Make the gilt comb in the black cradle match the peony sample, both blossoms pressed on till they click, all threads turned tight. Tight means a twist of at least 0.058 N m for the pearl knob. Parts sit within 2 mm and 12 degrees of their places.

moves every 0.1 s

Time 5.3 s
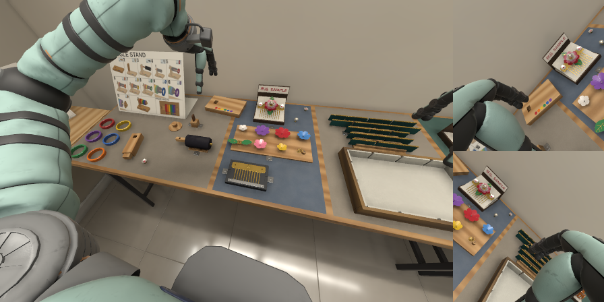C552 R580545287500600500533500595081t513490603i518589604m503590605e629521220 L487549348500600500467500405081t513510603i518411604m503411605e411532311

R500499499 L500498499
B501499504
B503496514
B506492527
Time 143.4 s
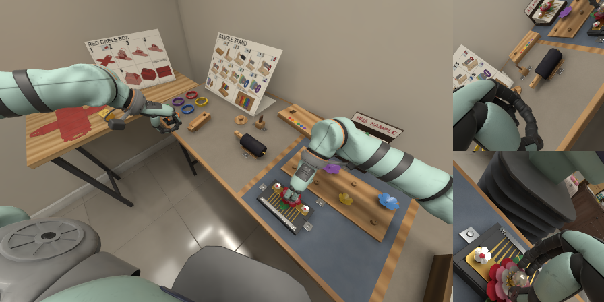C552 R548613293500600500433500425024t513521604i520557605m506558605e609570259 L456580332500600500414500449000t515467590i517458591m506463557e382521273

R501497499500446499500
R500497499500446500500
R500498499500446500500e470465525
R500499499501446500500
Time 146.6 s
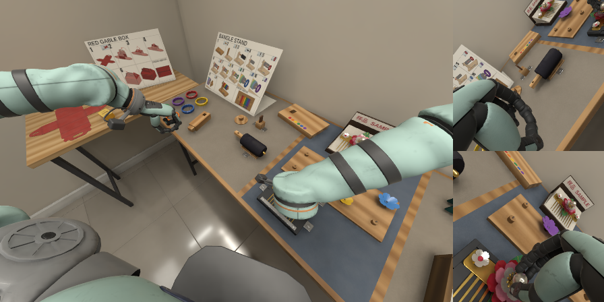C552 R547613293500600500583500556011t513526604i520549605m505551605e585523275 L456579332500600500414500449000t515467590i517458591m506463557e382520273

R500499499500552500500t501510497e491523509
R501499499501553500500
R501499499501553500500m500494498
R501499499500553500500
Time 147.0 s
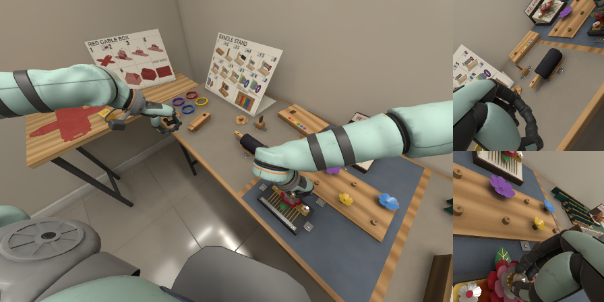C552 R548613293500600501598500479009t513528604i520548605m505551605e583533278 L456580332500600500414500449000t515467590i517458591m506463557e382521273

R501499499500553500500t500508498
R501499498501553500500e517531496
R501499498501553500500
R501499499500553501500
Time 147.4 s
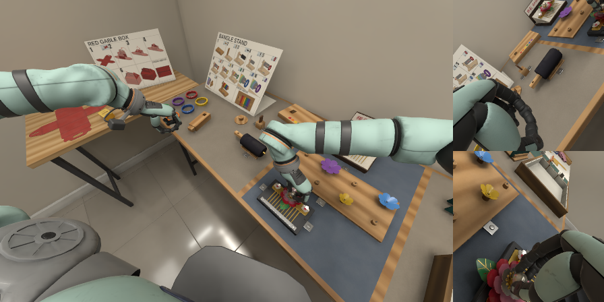C552 R548612293501600500551500414010t513527604i520548605m505551605e590545276 L456579332500600500414500449000t515467590i517458591m506463557e382520273

R500499499500553501500
R500500498501553500500
R500500498501553500500e527541474
R500500498501553500500
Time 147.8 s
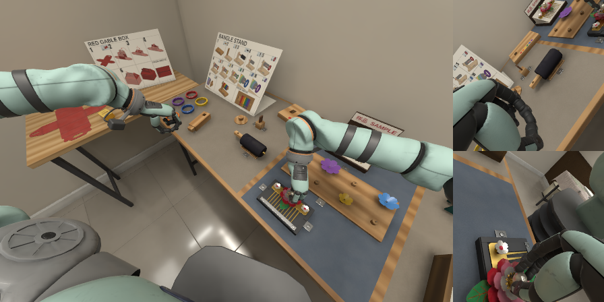C552 R547613293500600500473500404010t513527604i520549605m505551605e602561267 L456579332500600500414500449000t515467590i517458591m506463557e382520273

R500500498500553500500
R500500499500553500500
R500499499501553500500e516540460
R500499499501552500500
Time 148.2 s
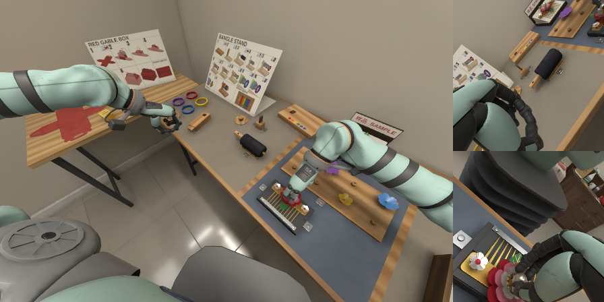C552 R548613293501600499412500453010t513527604i520548605m505550605e611578251 L456580332500600500414500449000t515467590i517458591m506463557e382521273

R500499499501543501500
R500499499501530501500
R500499499500516500500
hold
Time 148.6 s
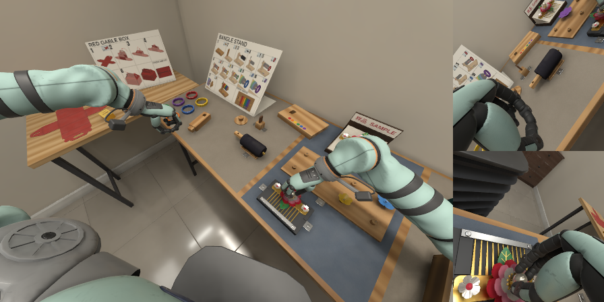C552 R548613293500600500400500499009t512527604i520548605m505551605e614587241 L456580332500600500414500449000t515467590i517458591m506463557e382521274

hold
hold
Rt500507498i499497499m500496498
R500499499500499500500t500502500i500499500m500499500
Rt500499500i500501500m500501500
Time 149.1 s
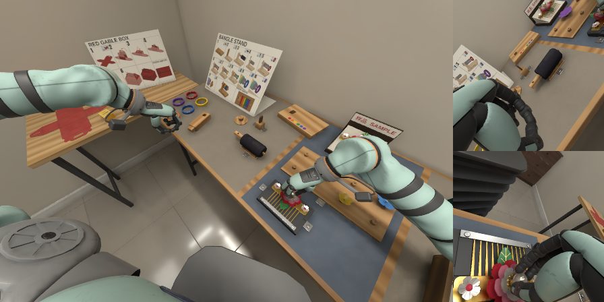C552 R548613293500600499400500499010t512527604i520548605m505551605e614587241 L456580332500600500414500449000t515467590i517458591m506463557e382521273

R500499499500499500500t500499500i500501500m500501500
R500499499500498500500t500498500i500502500m500502500
R500499499500497500500t500498500i500503500m500503500
R500499499500496500500t500495500i500507500m500506500
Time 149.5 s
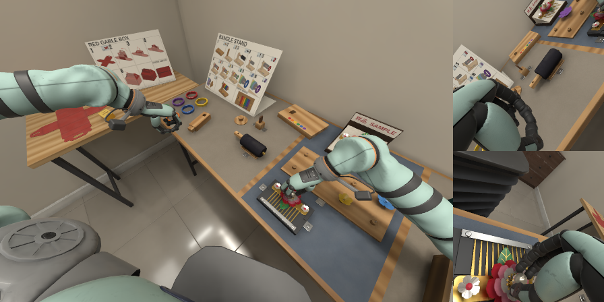C552 R548613293500600499400500496015t512525604i520550605m505553606e614587241 L456580332500600500414500449000t515467590i517458591m506463557e382521273

R500498499501493500500
R501498499501484500500t500497500i500505500m500503500
R501499499500475500500
R500499499500462500500
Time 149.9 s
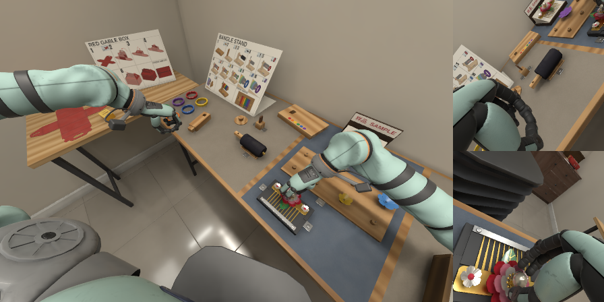C552 R548613293500600500404500473024t512521604i520557605m505558605e613582246 L456580332500600500414500449000t515467590i517458591m506463557e382521273

R500498499500451500500
R500497500500447500500
R500498500500446500500e477463539
R500498499500446499500
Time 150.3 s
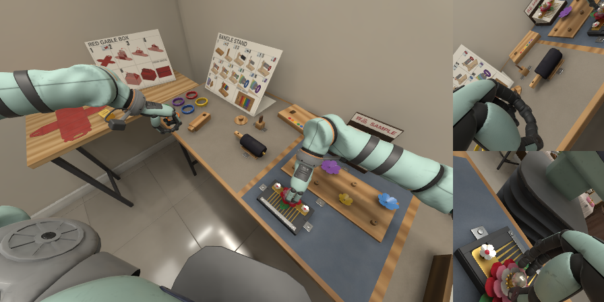C552 R548613293500600500450500413024t512521604i520557605m505558605e606567262 L456580332500600500414500449000t515467590i517458591m506463557e382521273

R500498499500446500500
R501498500500447500500
R501498499501446500500
R500498498500446500500
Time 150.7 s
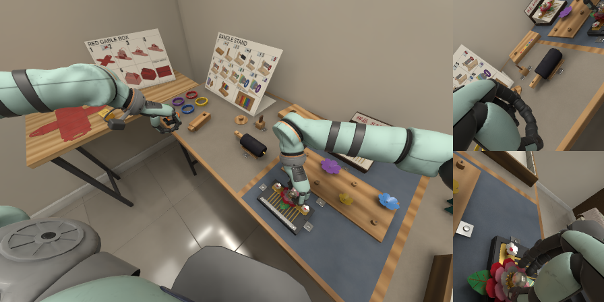C552 R548613293500600500529500404024t512521604i520557605m505558605e594549274 L456579332500600500414500449000t515467590i517458591m506463557e382520273

R500498499500446500500
R500499499500446500500e478473508
R499499499500447500500
R500498499500447500500
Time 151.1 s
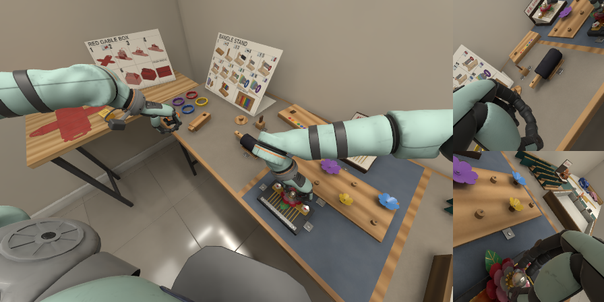C552 R548613293500600500590500456024t512521604i520557605m505558605e585536278 L456580332500600500414500449000t515467590i517458591m506463557e382521273

R500498498500447500500
R500498498500446500500e500480496
R500499498500447500500
R500499498500447500500
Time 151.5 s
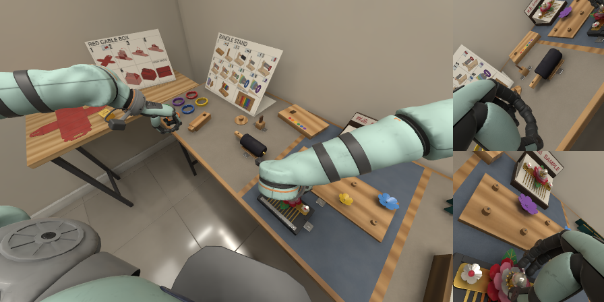C552 R547613293500600501593500536024t512521604i520557605m505558605e584526276 L456580332500600500414500449000t515467590i517458591m506463557e382521273

R500498498500449500500
R500498498500458500500
R501499498500470501500
R501499499500485501500
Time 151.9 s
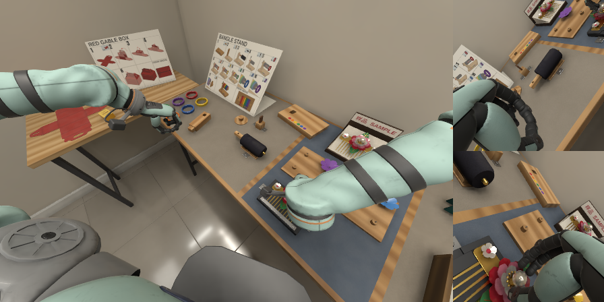C552 R547613293500600500553500585024t512521604i520557605m505558605e590520272 L456580332500600500414500449000t515467590i517458591m506463557e382521273

R501498499500496500500
hold
R500499499
Rt500503500i500499501m500497500
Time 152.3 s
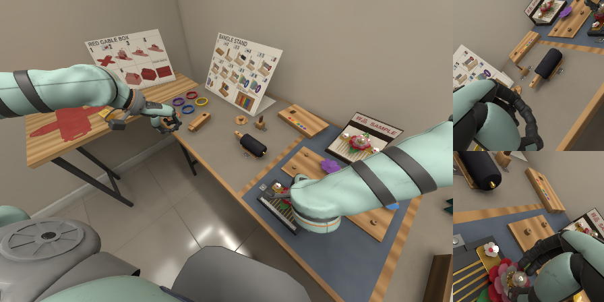C552 R547613293500600500550500587024t512521604i520557605m505558605e591519271 L456580332500600500414500449000t515467590i517458591m506463557e382521273

R501499499500501500500t500505500i500496501m500495500
R501500499500502500500t500505500m500495500
R500500499500503500500t500505500i499493500m500494500
Rt500504500i499493499m500494499
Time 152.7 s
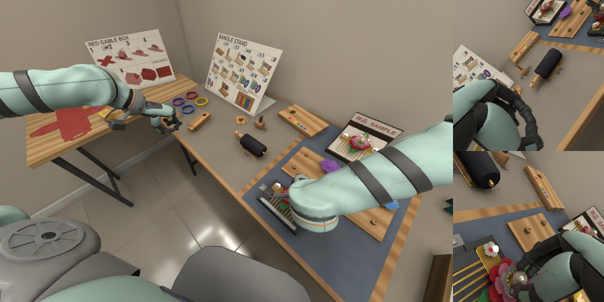C552 R547613293500600500552500585015t512526604i520553606m505553606e590520272 L456580332500600500414500449000t515467590i517458591m506463557e382521273

R500498499500502500500t500504500i500493499m500500499
R501498499500503501500t500501500i500498499m500498499
R500499498500505501500t501505499i499497499m500496499
R500499498500508500500t501509497i499495498m500494498
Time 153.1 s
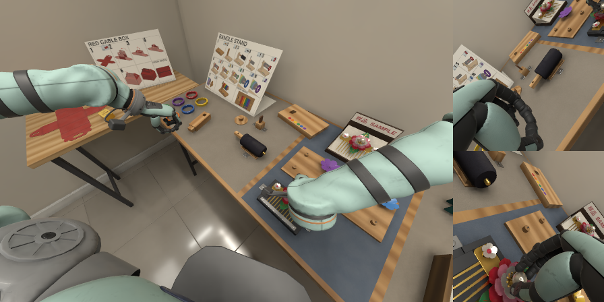C552 R547613293499600500556501583012t512527605i520550606m505552605e590520272 L456580332500600500414500449000t515467590i517458591m506463557e382521273

R500499499500515500500t501507497i499495498m500495498
R500500499500525500500t501508498m500495498
R501499500500538500500t502508498e487517510
R501499500500548500500t502509497i499495499m500495498
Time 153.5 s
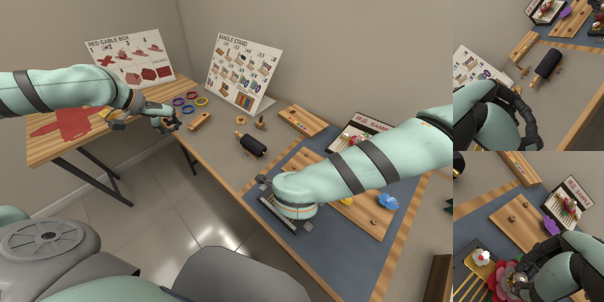C552 R547613293499600500583501556010t512527604i520549605m505551605e586524275 L456579332500600500414500449000t515467590i517458591m506463557e382521273

R501499499500553500500t502510497m500494498
R501499499501554500500
R501499499500553500500
R501499499500553500500e505527502
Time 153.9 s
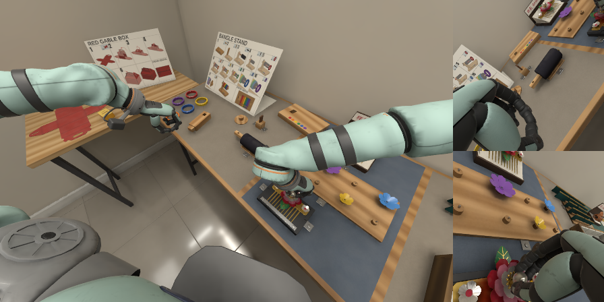C552 R547613293499600500598501479010t512528604i521549606m505551605e584532278 L456579332500600500414500449000t515467590i517458591m506463557e382520273

R501499499500553500500
R501499499500553500500
R501500499501553500500
R501499499501553500500e524535488
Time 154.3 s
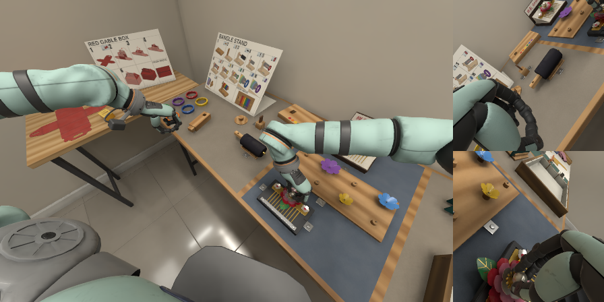C552 R547613293500600500560500420010t512528604i521549606m506551606e590545276 L456580332500600500414500449000t515467590i517458591m506463557e382521273

R501499498500553500500
R501500498500553500500
R500500498501553500500t503509497
R500499498501553500500t503510497
